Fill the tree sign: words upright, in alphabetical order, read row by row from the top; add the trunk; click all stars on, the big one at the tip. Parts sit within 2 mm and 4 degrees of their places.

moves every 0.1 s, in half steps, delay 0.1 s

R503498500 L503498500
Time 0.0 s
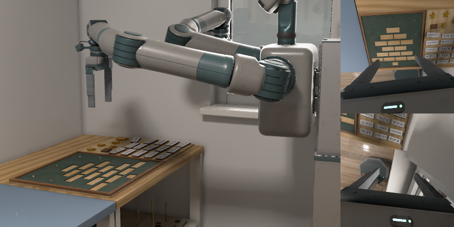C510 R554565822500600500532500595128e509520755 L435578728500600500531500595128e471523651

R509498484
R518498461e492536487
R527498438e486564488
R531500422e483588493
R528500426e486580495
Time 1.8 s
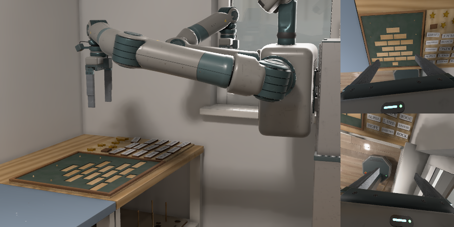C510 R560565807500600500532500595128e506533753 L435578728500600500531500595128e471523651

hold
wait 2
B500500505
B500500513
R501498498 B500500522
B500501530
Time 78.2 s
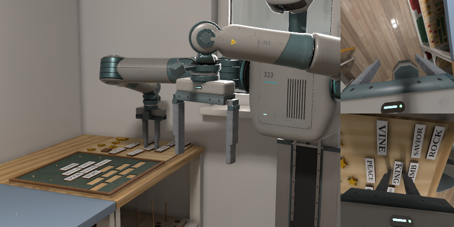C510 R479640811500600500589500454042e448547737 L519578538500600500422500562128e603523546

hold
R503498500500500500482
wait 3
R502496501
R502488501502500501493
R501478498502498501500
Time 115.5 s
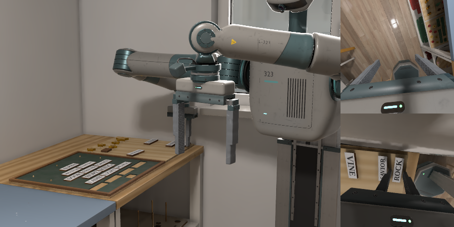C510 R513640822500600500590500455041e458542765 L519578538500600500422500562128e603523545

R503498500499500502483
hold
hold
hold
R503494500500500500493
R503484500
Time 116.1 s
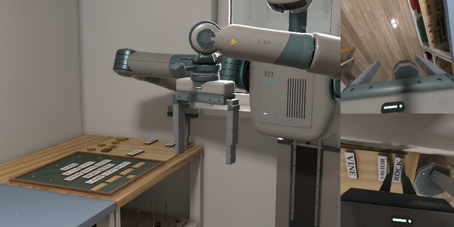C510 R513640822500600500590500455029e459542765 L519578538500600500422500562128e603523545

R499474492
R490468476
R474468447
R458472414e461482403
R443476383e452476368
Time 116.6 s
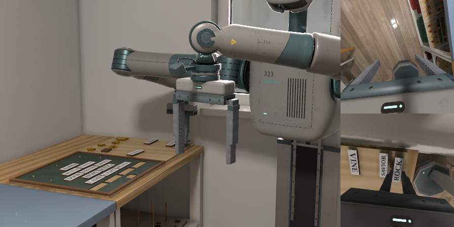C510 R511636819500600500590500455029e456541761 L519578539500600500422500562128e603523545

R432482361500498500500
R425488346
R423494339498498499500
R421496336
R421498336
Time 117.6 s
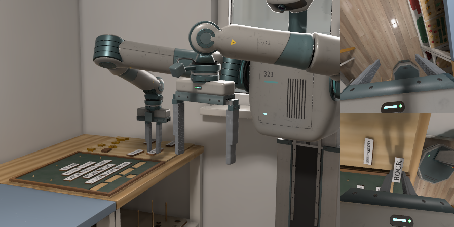C510 R481633761500600500590500457029e450526693 L519578538500600500422500562128e603523545

R420496337
R421496336499498502500
R421496336
R418498336499496502500
R420498337
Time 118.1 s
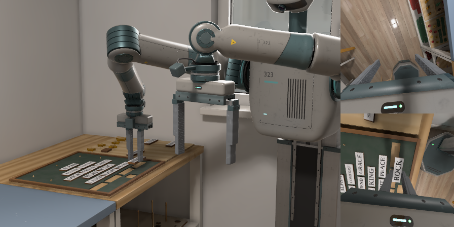C510 R465633729500600501591500458029e466518659 L519578538500600500422500562128e603523546

R420500337
R421500336
R423504342
R430508354499498502500e563514439
R439514375
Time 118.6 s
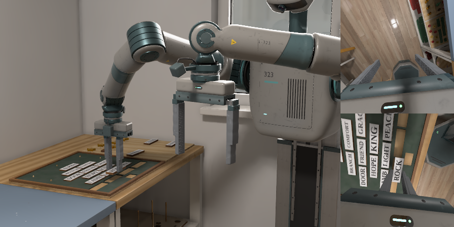C510 R448633698501600501591500459029e485517638 L519578538500600500422500562128e603523546

R451516399
R466516427
R478512452
R487508474
R494504488
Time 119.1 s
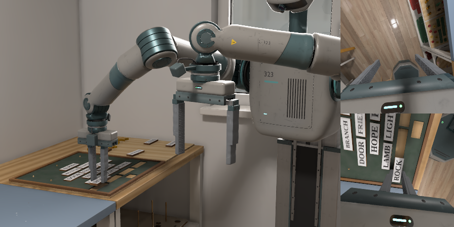C510 R439636678500600501592500460029e491521631 L519578538500600500422500562128e603523545

hold
hold
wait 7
R503502502
R502508504
R502512504
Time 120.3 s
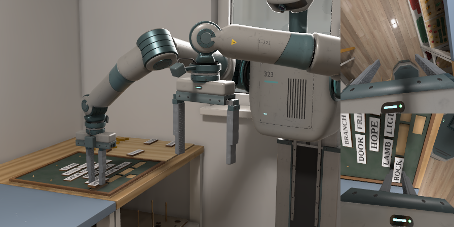C510 R438637677500600500592500460029e491522631 L519578538500600500422500562128e603523545

R500514503
R502512501
R502510501
R502506501
hold
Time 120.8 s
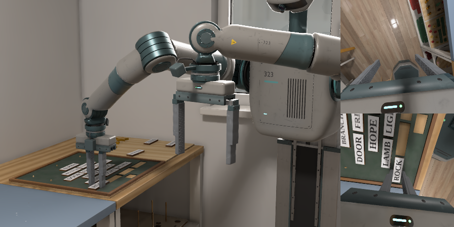C510 R438640677500600500592500460029e490523631 L519578538500600500422500562128e603523545

R502500501
hold
hold
R502500501500500500510
R502500501500500500504
R502492501
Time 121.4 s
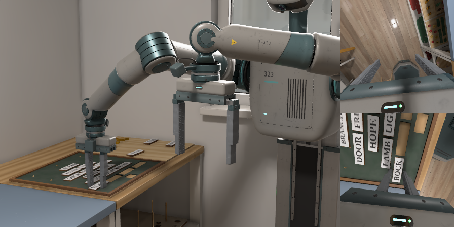C510 R437640677500600500592500460039e490524631 L519578538500600500422500562128e603523545

R502480501
R506468512e501480506
R515464528e497472510
R525466557e485470521
R538472591e472470532
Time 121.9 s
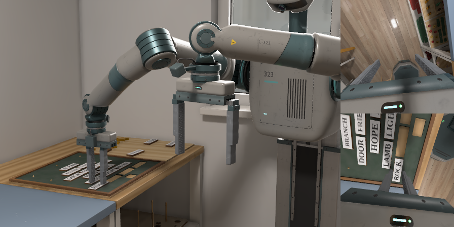C510 R438636679500600500592500460033e491521632 L519578538500600500422500562128e603523545

R551478622
R560484646
R569490662
R571494669
R573496673
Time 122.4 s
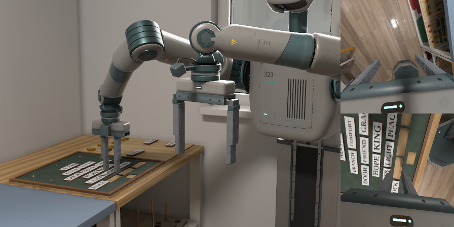C510 R449633704500600500592500460033e482516641 L519578538500600500422500562128e603523545

R573498673e406510612
R573498673
R573498673
R575498671
R575498671
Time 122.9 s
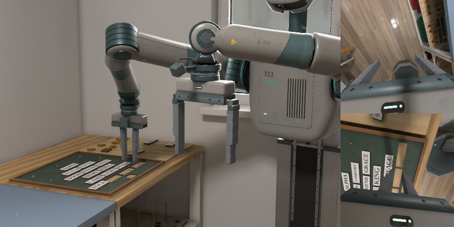C510 R462632737500600500592500460033e463517665 L519578538500600500422500562128e603523545

R575498671
R575498671
R575498671
R573498673
R575498671
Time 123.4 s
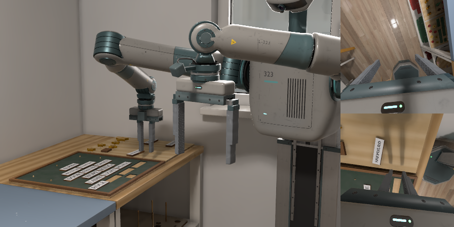C510 R476632771500600500592500460033e450524699 L519578538500600500422500562128e603523545

R575498674
R575498671500498500500
R576500672
R572502664
R566506652
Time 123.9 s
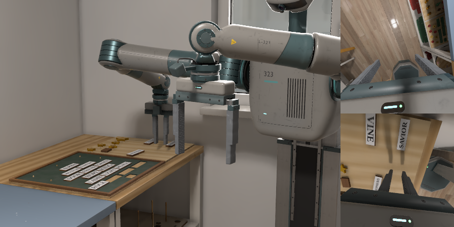C510 R490633804500600499592499461033e449532735 L519578539500600500422500562128e603523545

R558508629
R548510605
R536510577
R523510551
R514506529
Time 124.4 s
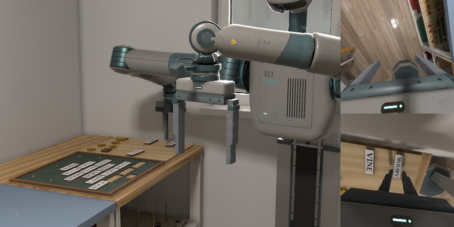C510 R500635827500600499592499461033e456539760 L519578539500600500422500562128e603523545

hold
hold
hold
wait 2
R503506500502500501509
R503514500
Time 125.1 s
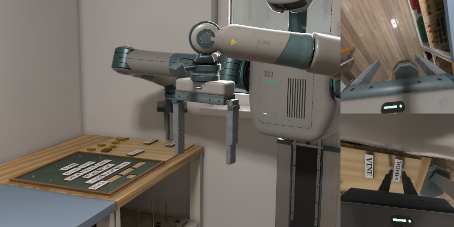C510 R501635829500600500592500461033e458540763 L519578538500600500422500562128e603523545

R503520500
R503520502
R502516501
R502512501
hold
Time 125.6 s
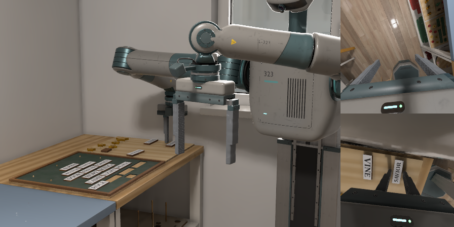C510 R501639829500600500592500461042e458540764 L519578539500600500422500562128e603523545

hold
hold
hold
R503498500500502500482
hold
hold
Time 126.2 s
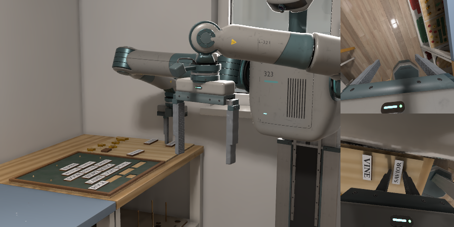C510 R501640829500600500592500461029e458540764 L519578538500600500422500562128e603523545

hold
R502494501500500500493
R502484501
R499474492
R493468475
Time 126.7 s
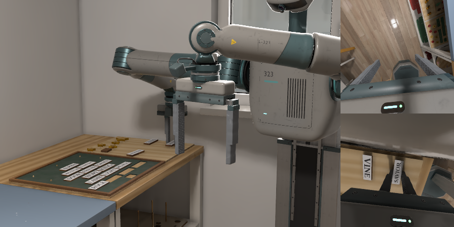C510 R501639829500600500592500460029e458540764 L519578538500600500422500562128e603523545

R481468447
R469470416
R457476388
R449482365e460466363
R444488352e465462350
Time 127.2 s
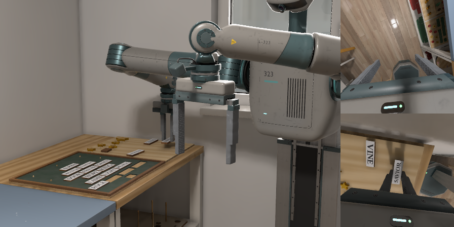C510 R494633813500600501592501460029e452535747 L519578538500600500422500562128e603523545

R441494345e471464337
R439496344
R440498342
R440498342
R440498342
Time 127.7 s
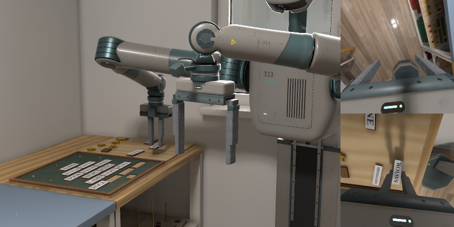C510 R482633783500600501592500460029e448528715 L519578538500600500422500562128e603523545

R439498341
R440498342
R438498343
R439498344
R439498344
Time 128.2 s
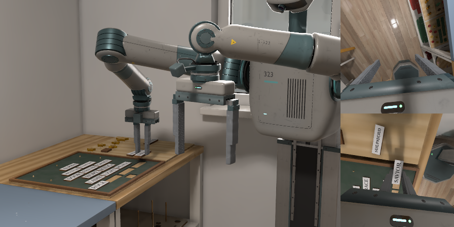C510 R470633755500600501592500460029e452522688 L519578538500600500422500562128e603523545

R440498342
R440498342
R439500341
R441504348
R445508360
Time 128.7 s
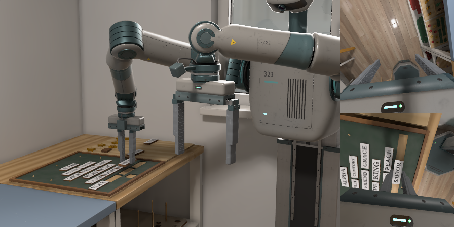C510 R458633725500600501592500460029e467516659 L519578538500600500422500562128e603523545

R454512381
R464516403
R475516428
R484512454
R491508474
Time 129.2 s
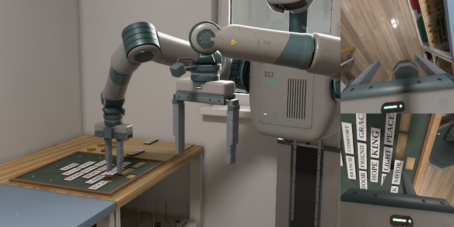C510 R449636704500600501592500460029e479517644 L519578538500600500422500562128e603523545

hold
hold
hold
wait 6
R502504501
R503510502500502500500
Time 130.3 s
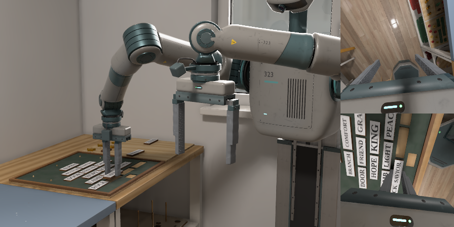C510 R448637701500600500592500460029e480518642 L519578538500600500422500562128e603523545

R503514502
R503514502
R503512500
R503510500
R503506500
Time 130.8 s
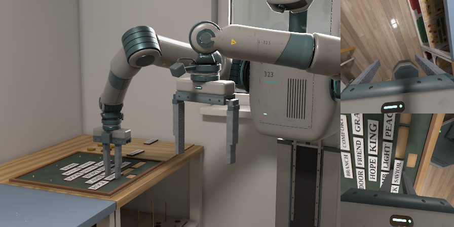C510 R448640702500600500591500459029e479520642 L519578538500600500422500562128e603523545

hold
hold
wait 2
R502502501500500500510
R502502501500500500504
R502494501
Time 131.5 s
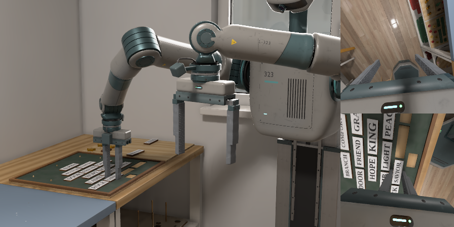C510 R448640701500600500591500459039e479520642 L519578538500600500422500562128e603523545

R502482501
R504470512
R506462529
R511466560500502500500
R517472593500504500500e454482558
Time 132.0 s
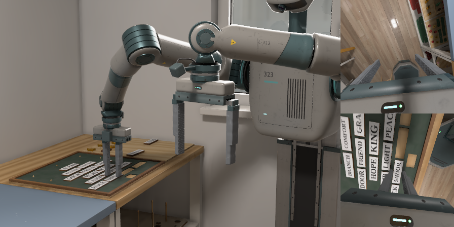C510 R449636704500600500591500459033e479517644 L519578538500600500422500562128e603523545

R521480626500506500500
R525484651500506500500
R527490666500506500500
R531492674500506500500
R531496677500506500500
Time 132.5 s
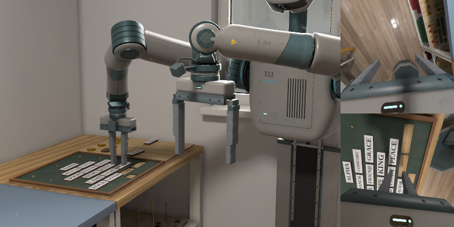C510 R452633726500600500590500456033e467516659 L519578538500600500422500562128e603523545

R531498677500506500500
R531498677500508500500
R531500677502508501500
R531502670
R528506657502506501500
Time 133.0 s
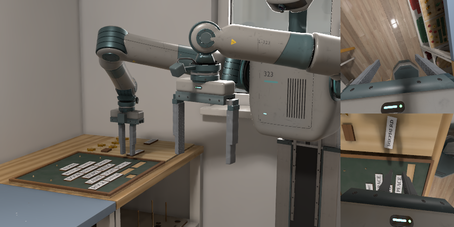C510 R458633760500600499588499452033e452521689 L519578538500600500422500562128e603523545

R525508633e479528623
R521510608502504501500e489522602
R516510580502504501500
R512508553
R508506530
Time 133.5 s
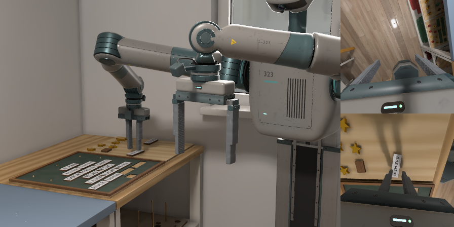C510 R462635786500600499586500450033e448526714 L519578539500600500422500562128e603523545

hold
R503500507
hold
hold
hold
R502504501501500498509
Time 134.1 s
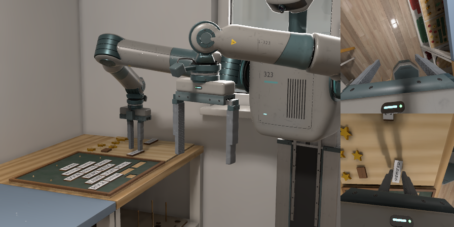C510 R463636790500600500586500449033e448527718 L519578538500600500422500562128e603523545

R502510501
R502516501
R502518501
R502516501
R502510501
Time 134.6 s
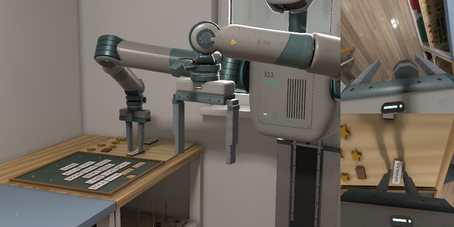C510 R463638790501600500586500449042e448528718 L519578538500600500422500562128e603523545

R503506500
hold
hold
hold
R502498501500500500482
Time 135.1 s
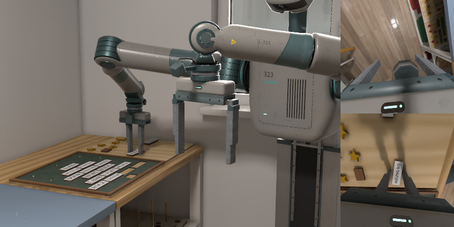C510 R463640790501600501586500449042e448529719 L519578538500600500422500562128e603523545

hold
hold
hold
R503496500
R503488500499500502493
R502478497
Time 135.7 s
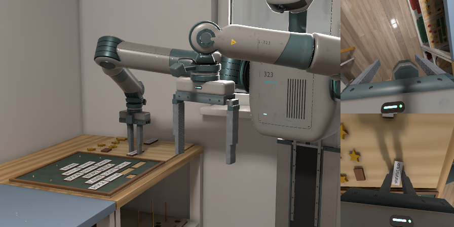C510 R463640790501600501586500449029e448529719 L519578538500600500422500562128e603523545

R502470484500498500500
R501466464
R499468433500496500500
R497474404500494500500
R495480379500494500500
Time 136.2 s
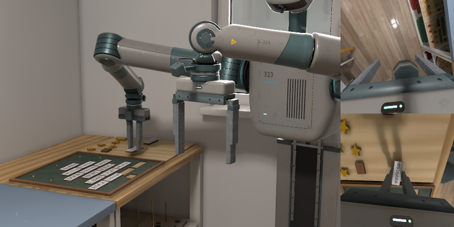C510 R462635784500600501587500450029e448526713 L519578538500600500422500562128e603523545

R495486362500492500500
R496490354498492499500
R496496347498492499500
R496498347498492499500
R495502349499492502500
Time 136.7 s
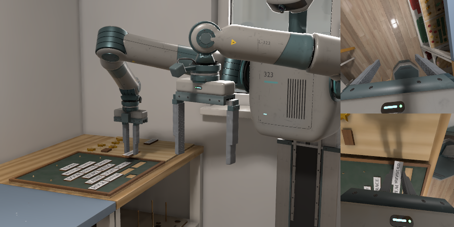C510 R460633756500600501589500454029e453520688 L519578538500600500422500562128e603523545

R498506358
R497512373497494500500
R498514396498494499500
R499516418
R501514444
